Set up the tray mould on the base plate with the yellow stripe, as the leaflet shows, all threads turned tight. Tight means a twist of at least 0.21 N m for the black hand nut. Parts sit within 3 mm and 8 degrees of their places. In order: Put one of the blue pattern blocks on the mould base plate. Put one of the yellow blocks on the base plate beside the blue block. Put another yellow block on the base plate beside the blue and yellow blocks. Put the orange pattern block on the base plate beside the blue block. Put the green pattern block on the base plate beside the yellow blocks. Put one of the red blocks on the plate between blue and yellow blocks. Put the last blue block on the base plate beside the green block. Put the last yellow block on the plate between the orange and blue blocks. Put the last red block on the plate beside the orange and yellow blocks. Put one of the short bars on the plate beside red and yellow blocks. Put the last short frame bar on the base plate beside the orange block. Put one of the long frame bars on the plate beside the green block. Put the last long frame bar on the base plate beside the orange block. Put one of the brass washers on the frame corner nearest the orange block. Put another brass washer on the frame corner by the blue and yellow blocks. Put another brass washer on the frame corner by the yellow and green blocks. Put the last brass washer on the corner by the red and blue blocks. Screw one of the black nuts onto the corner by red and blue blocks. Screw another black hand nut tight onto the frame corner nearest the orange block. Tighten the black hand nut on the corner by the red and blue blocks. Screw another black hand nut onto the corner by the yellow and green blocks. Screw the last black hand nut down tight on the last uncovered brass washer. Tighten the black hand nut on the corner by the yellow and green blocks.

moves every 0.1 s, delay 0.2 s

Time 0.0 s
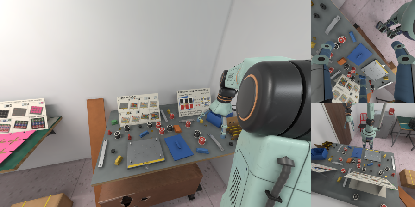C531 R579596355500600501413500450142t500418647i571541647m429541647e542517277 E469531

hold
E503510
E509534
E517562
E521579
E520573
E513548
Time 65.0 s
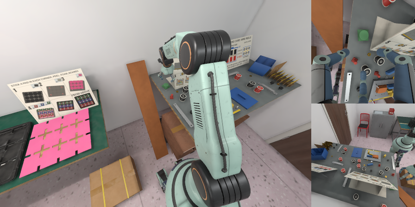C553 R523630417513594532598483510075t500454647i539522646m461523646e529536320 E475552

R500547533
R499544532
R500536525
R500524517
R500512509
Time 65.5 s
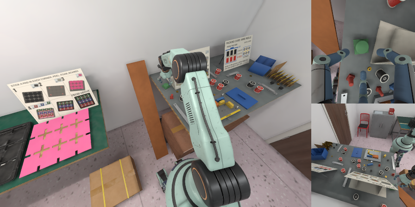C553 R523652432514594530598483509075t500454647i539522646m461523646e528558335 E475552

R500504503
hold
hold
hold
hold
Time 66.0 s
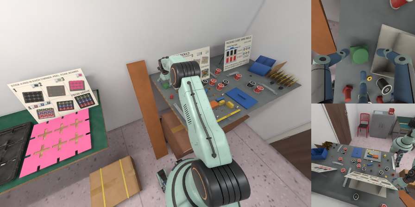C553 R523658437513594531598483509075t500454647i539522646m461523646e528566338 E475552

R503502506
R506505511500501499500
R506509511
R504512508
R503513505
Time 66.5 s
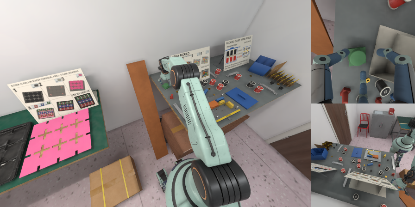C553 R525660440514594531598482508075t500454647i539522646m461523646e528570339 E475552

R501512502
R500507500
hold
R500500500
hold
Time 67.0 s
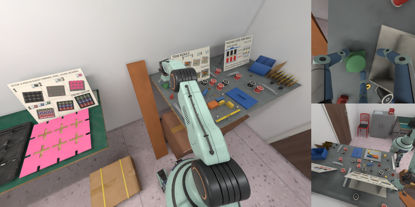C553 R526665442515594531598482508075t500454647i539522646m461523646e529576341 E475552

hold
hold
R500501500
R501502499500500501500
hold
R500500500
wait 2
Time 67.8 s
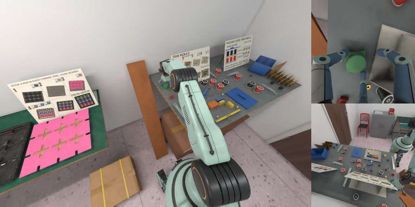C553 R526666442514594531598483508075t500454647i539522646m461523646e529576341 E475552

Rt500509500m505496500
hold
Rt500509500m505497501
Rt500507500m505497501
Rm505497500
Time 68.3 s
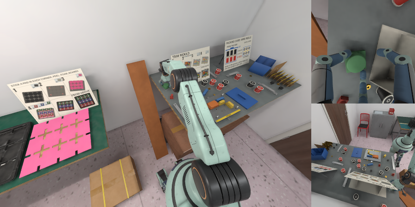C553 R526666442514594531598483508068t500461647i539522646m464521646e529576341 E475552

Rt500506500m506497500
Rt500507499m507496499
Rt500509499m507495499
Rt500509498m507493498
Rt500508497m506491498
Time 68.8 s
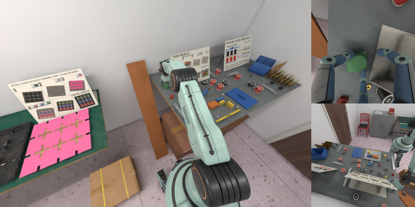C553 R526666442514594531598483508061t500467647i539522646m469520647e529576342 E475552

Rt500506497m505489498
Rt500504497
R500500499
R500498493
R500496487
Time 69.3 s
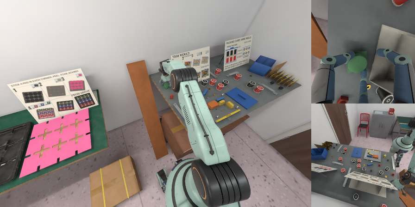C553 R526666442514594531598483508060t500468646i539522646m468520647e529576341 E475552

R501495482
R502496478
R502497478
R503498480
R503500484
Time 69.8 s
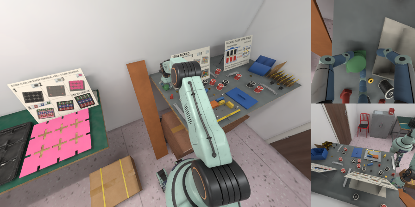C553 R526664435514594532598483508061t500467646i539522646m468518648e529565338 E475552

R503501488
R502500494
hold
hold
hold
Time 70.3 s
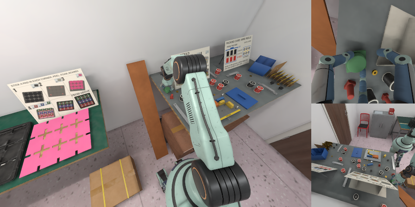C553 R528664427514594531598483508061t500467646i539522646m468518648e529558335 E475552

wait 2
R500502500
R500504500
R500504500
R500504500
R500504500
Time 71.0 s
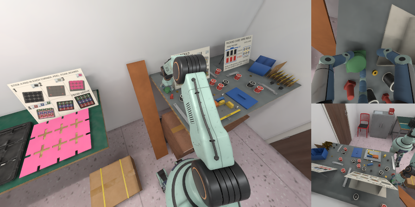C553 R528665427514594531598483508061t500467646i539522646m468518648e529558335 E475552

R500500500
hold
hold
hold
hold
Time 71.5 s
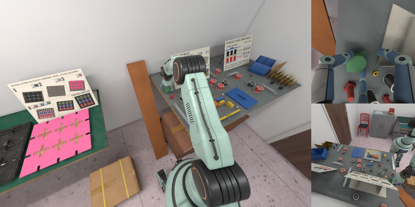C553 R528666427514594531598483508061t500466646i539522646m468518647e529559335 E475552

hold
Rt500499500m500501500
R499500500t500490500m493504500
Rt500490500
Rt500490500m492503500
Rt500497500m492503500
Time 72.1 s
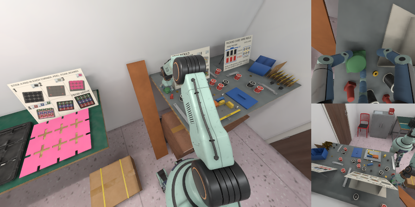C553 R528666427514594531598483508067t500460646i539522646m465520647e529559335 E475552

Rm497502500
Rm501500499
hold
hold
Rm501500500
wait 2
R500492500497497500500t500505500i496498500m505498500
R500484499494495501500
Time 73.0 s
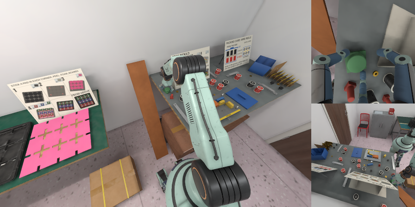C553 R528666427514594531598483508074t500455646i539522646m461522647e529559335 E475552

R500480497489491502500t500505500i496498500m505498500
R499480496485488503500t500501500
R498486495484486504500t500506499i492496499m508495498
R498493495485486505500t500502500i497499500m503498499
R499502497488490504500t500500501i500500501m499500501
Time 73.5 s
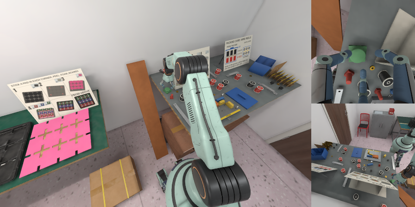C553 R527657425507599515596489526063t500461646i535520646m466520647e531559336 E475552

R500509498492493503500m496502501
R500508499496496501500
Rt500499500
hold
hold
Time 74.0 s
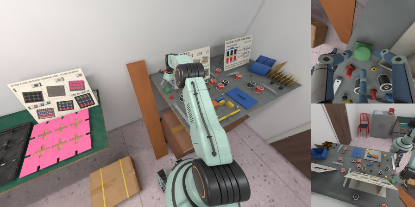C553 R526659423501600501591499541061t500462647i533519647m466519647e533569340 E475552

hold
R500505500499501501500
R499511500
R499515500
R500515500
R500514500
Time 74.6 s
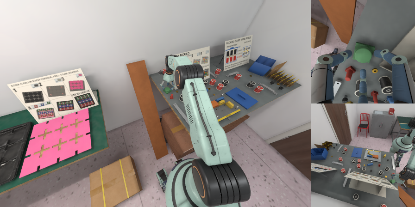C553 R526662423500600499592500540062t500461647i533519647m466520647e533571341 E475552

R500510500
R500505500
hold
hold
hold
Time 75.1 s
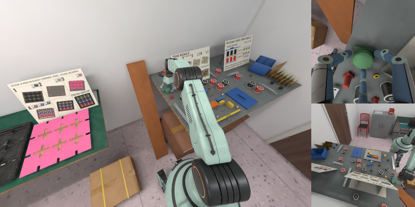C553 R526667423500600500592500540062t500461647i533519647m466520647e533574342 E475552

hold
Rt500512500i490494500m510494500
Rt500504499i495497499m504498499
Rt500504500i496498500m503498500
Rt500505500i496498500m504498500
Rt500505500m504498500
Rt500501500i499500500m501499500
